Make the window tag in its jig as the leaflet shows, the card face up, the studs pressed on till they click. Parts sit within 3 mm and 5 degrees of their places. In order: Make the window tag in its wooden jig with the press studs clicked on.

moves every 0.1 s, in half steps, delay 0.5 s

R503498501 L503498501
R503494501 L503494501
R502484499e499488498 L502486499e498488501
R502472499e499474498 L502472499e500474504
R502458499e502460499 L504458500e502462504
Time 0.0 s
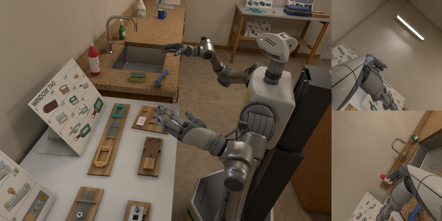C536 R512619558420500440440506580104t509490633i525612635m507613635r489613631e618680600 L513602388447496585578537550104t509510633i525388635m507387635r489387631e567700346

R504448500e498452501 L504448500e498450496
R503438501e493444504 L503440501e492440489
R503444501e495448503 L502444499e493446492
R502454499e498454501 L502452499e499454498
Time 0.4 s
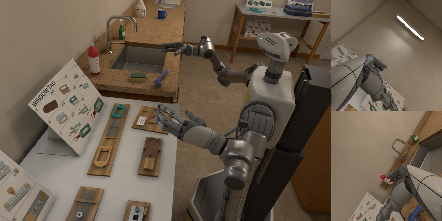C536 R512616558420500440440506580104t509490633i525612635m507613635r489613631e618678600 L513600388447497585578537550104t509510633i525388635m507387635r489387631e567697345

R502458499e502458499 L502456499e501458502
R503456501e500458500 L503456501e499458503
R503454501e500458500 L503456501e499458503
R504454500e499456498 L503454501e498456501
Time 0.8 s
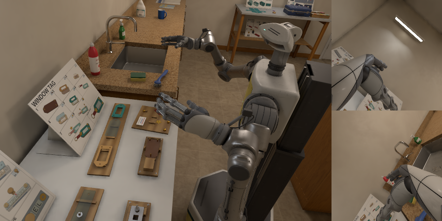C536 R512604558420501440440506580104t509490633i525612635m507613635r489613631e617667600 L513587388447497585578537550104t509510633i525388635m507387635r489387631e566685344

R504454498e499456498 L504454500e498456501
R503456501e500458500 L504454500e499458503
R503456501e500456500 L503456501e501458502
R503456501e500458500 L503456501e501460502
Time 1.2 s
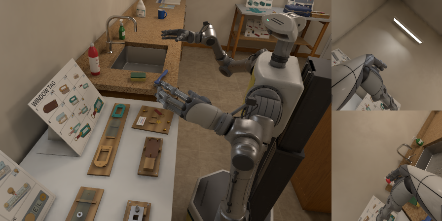C536 R512595558420500440440506580104t509490633i525612635m507613635r489613631e617658600 L513578388447497585578537550104t509510633i525388635m507387635r489387631e566676344

R502462499e503464496 L502464499e505466509
R502476499e506476494 L504476498e506480515
Le503492510
hold
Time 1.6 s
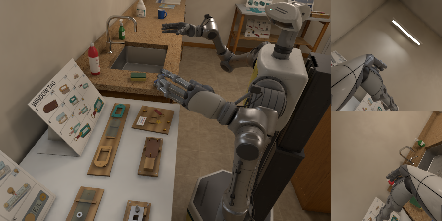C536 R512587558420501440440506580104t509490633i525612635m507613635r489613631e617649600 L513570388447497585578537550104t509510633i525388635m507387635r489387631e566667344

R503498501
hold
hold
B500502502
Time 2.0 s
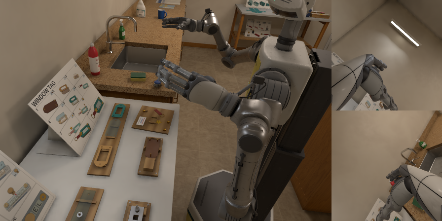C536 R512582558420500440440506580104t509490633i525612635m507613635r489613631e618643600 L514565388447497585578537550104t509510633i525388635m507387635r489387631e567663346

B499510510
L502498499 B497523524
B495537539
B493549551
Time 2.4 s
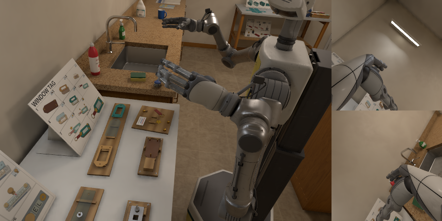C536 R512582558420500440440506580104t509490633i525612635m507613635r489613631e618643600 L513565388447497585578537550104t509510633i525388635m507387635r489387631e567663346

B491558560
B490562565
B490562565
B491558561
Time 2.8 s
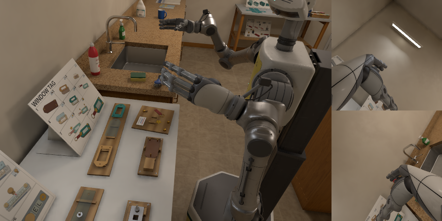C536 R504583544424500435435507576104t509490633i525612635m507613635r489613631e607643590 L516565375442497581575537555104t509510633i525388635m507387635r489387631e572663334

B493550553
B495539542
B497525527
hold
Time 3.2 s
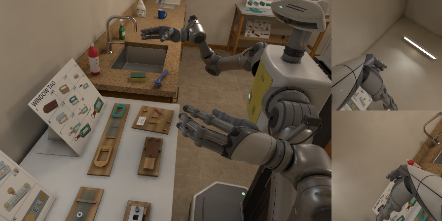C536 R486582493437501422423506563104t509490633i525612635m507613635r489613631e579643560 L528566329429496570564536567104t509510633i525388635m507387635r489387631e590662300

hold
hold
hold
hold
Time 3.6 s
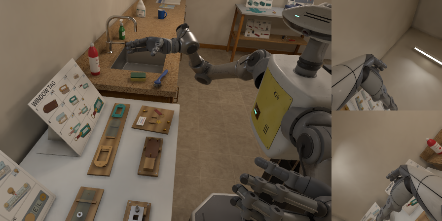C536 R479582458447501415415506553104t509490633i525612635m507613635r489613631e564643536 L541566300421496561556536575104t509510633i525388635m507387635r489387631e606662280

hold
hold
hold
hold
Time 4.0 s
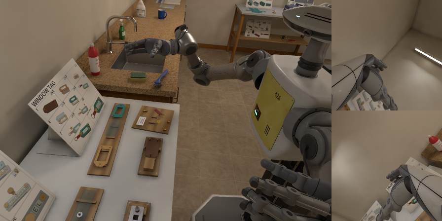C536 R479583459447500415415506553104t509490633i525612635m507613635r489613631e563643535 L541565301420497560555537575104t509510633i525388635m507387635r489387631e606662280

hold
hold
Ri499500500m500498500
Ri497500500m499479498r499489501
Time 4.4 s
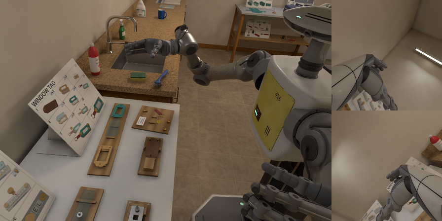C536 R479582458447500415415506553104t509490633i525612635m507613635r489613631e563643535 L541565300420496560555537575104t509510633i525388635m507387635r489387631e607662280

Ri494500500m498453484r499455493
Ri493500500m500442458r500437468
Rm501459454r501447444
Rm502483467r502476450
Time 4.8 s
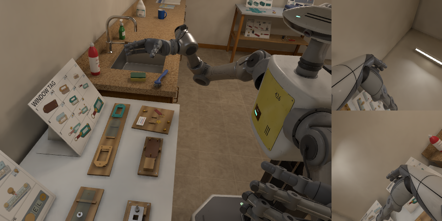C536 R479582458447500415415506553104t509490633i525612635m507612635r489613631e563643535 L541565300420497560555537575104t509510633i525388635m507387635r489387631e606662280

Rm501496487r501495473
Rm500499493r500500492
Rt500502501i499500500r500500497
R497510495502500499500t501506501i499496501m500500497
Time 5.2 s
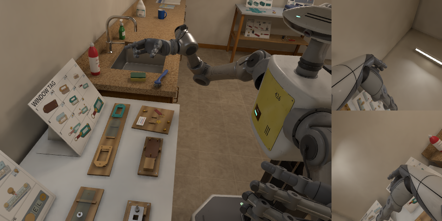C536 R479582458447500415415506553075t509490633i517612635m506551597r488548599e563643535 L541565300420497560555537575104t509510633i525388635m507387635r489387631e606662280

R491530487504498498500t501509501i499493501
R480556475512494493500t502510500i500490500
R468580462521488489500t501507500i500490500
R462594455529486487500i500491498
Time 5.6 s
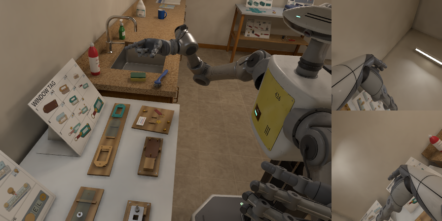C536 R479582458447500415415506553073t509490633i517610635m506547582r489543572e563643535 L541565300420497560555537575104t509510633i525388635m507387635r489387631e606662280

R459598454531484486500t500502498i500491495
R459596454534484486500t501506499i500490492e469486489
R459598454535484485500t502509496i500496495e461486482
R461596453536484487500t502510493i500496495
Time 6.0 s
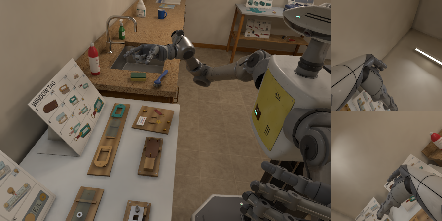C536 R474593453451510413413506550055t511502635i516599636m507547581r489543571e563644534 L541565300420497560555537575104t509510633i525388635m507387635r489387631e606662280

R460596451536484487500t501505495
R460594451539484488500t501504495
R461594453539484488500t500503499i500498500m500500499
R461594453540482490500t500508500i501493499m500500497r500500498e445488452
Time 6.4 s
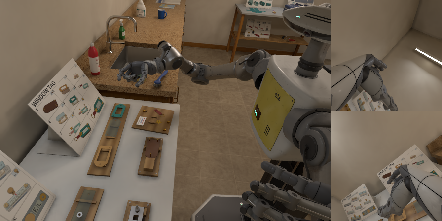C536 R466615443463534413409504541043t512508633i516587629m507547581r489543571e557642532 L541565300420497560555537575104t509510633i525388635m507387635r489387631e606662280

R462596450539482493500t500501498i500500499m500500499r500500501
R462596450540482494500t500503500i501497499r501500500
R463596452542484493500t500506498i501494498m500500498r500501498
R466590454540484494500t500499498i500503500m500500501r500500501
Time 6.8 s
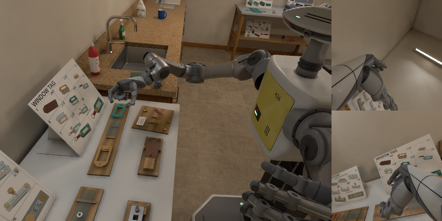C536 R457639432479561424404503529034t514516626i516584626m507547580r489543571e547638527 L541565300420497560555537575104t509510633i525388635m507387635r489387631e606662279

R470582457539484497500t500497498i499505501r500500501
R478564468531488499500
R489544479521492500500e480502459
R495524491512496501500
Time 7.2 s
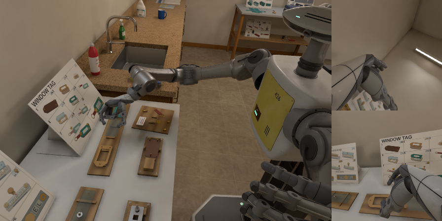C536 R450657424490579439402502518027t514520626i517579625m507547579r489544570e536636515 L541565300420497560555537575104t509510633i525388635m507387635r489387631e607662280

hold
hold
R503498501
hold
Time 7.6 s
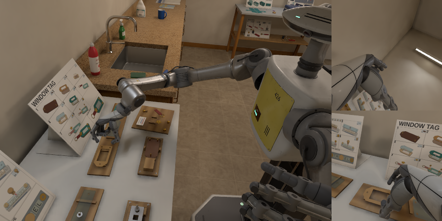C536 R445673417497590458400501509033t514517624i516584626m507547580r489544571e529634504 L541565300420497560555536575104t509510633i525388635m507387635r489387631e607662280

hold
hold
R504496503
hold
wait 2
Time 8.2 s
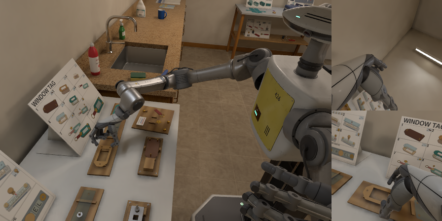C536 R445673417497591459400500509033t514517624i516584626m507547580r489544571e528635503 L541565300420496560555537575104t509510633i525388635m507387635r489387631e607662280

R500508496496500502500
R498520488495498503500
R496530484494496501500
R496532484495496503500
R495530487495498503500
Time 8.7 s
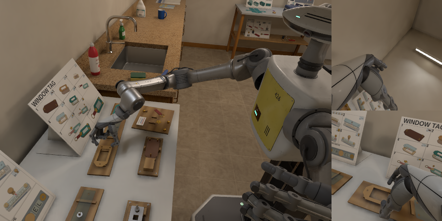C536 R445673417497591459400500509033t514517624i516584626m507547580r489544571e528635503 L541565300420496560555537575104t509510633i525388635m507387635r489387631e607662280

R498524492495498503500
R501518497
R502514499
R502508499
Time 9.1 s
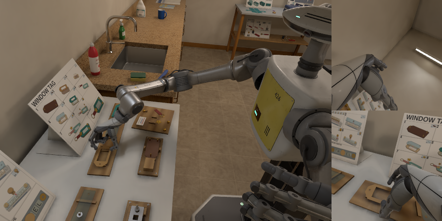C536 R444679414497589455400499507033t514517624i516584626m507547580r489544571e529638501 L541565300420497560555537575104t509510633i525388635m507387635r489387631e607662280

R503504501
hold
hold
Rt500502500i500498500
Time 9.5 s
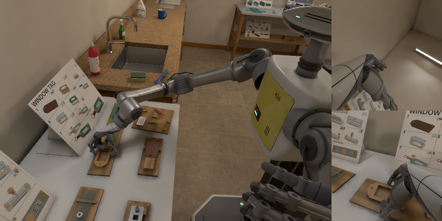C536 R443683412496588453400499506033t514517624i516584626m507547580r489544571e530640499 L541565300420497560555537575104t509510633i525388635m507387635r489387631e607662280

Rt500506499i500495499m500500498r500500498
Rt501507499i501494499m500500496r500500497
R501498502t500506499i501494499r500500497
Rt500505499m500500497r500500497
R501498502t500505499m500500497r500500497
R503496501t500505500m500500497r500500497
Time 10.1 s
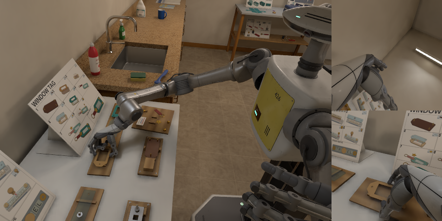C536 R443684412496588453400498506033t514517624i516585625m507547580r489544571e530641499 L541565300420496560555537575104t509510633i525388635m507387635r489387631e607662280

R503492501
R501490502t500505499m500500497r500501497
R501484502
R501478502
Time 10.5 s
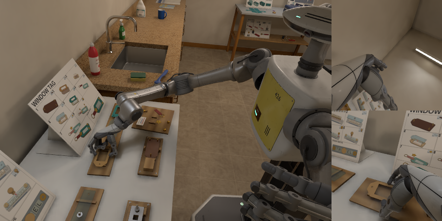C536 R443683412496588453400498506032t514518623i517584625m507547575r490544567e530640499 L541565300420496560555537575104t509510633i525388635m507387635r489387631e607662280

R503474501t500504500i500495499m500501498r500501499
R504472503
R502476504
R501482502
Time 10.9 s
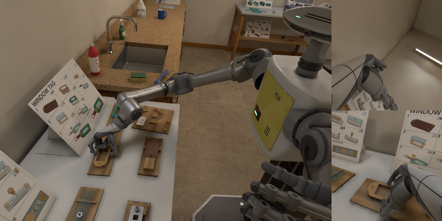C536 R443682412496588453400498506030t514519623i517583625m507547572r489544564e530640500 L541565300420496560555537575104t509510633i525388635m507387635r489387631e607662280

Re499504494
Rt500503499
Rt500503499
R501496502t500504499
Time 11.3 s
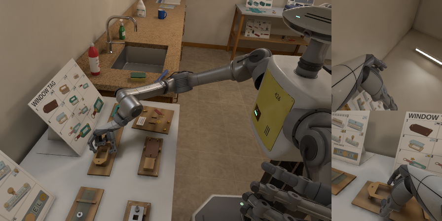C536 R443677412496588453400498506030t514519623i516583625m507548570r489545562e529637501 L541565300420496560555537575104t509510633i525388635m507387635r489387631e607662280

Rt500504499
hold
R509490504
R518474508500502500500t500504499
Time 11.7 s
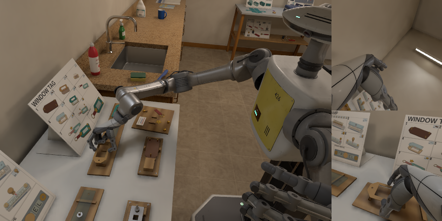C536 R443676412496588453400499506030t515520623i516582625m507548570r489545562e529638500 L541565300420496560555537575104t509510633i525388635m507387635r489387631e607662279

R543464516t499504499i501496499
R573466522498502501500t499504499
R596476530498504501500t499504500
R607488533t499504500e548518560
R607498533500502500500t499504500e552522554
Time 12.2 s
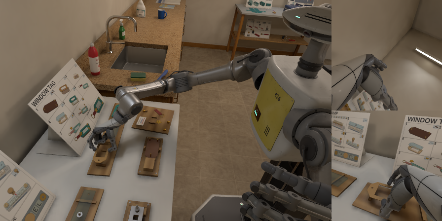C536 R444675412496588453400498506030t515520623i516582625m507548570r489545562e529637502 L541565300420497560555537575104t509510633i525388635m507387635r489387631e607662279

R606506532500502500500t499504499e555520552
R602512529500502500500t499504499e552518547
R594520527499502498500t499504499e551518540
R574522519499502498500t499504499e543520529
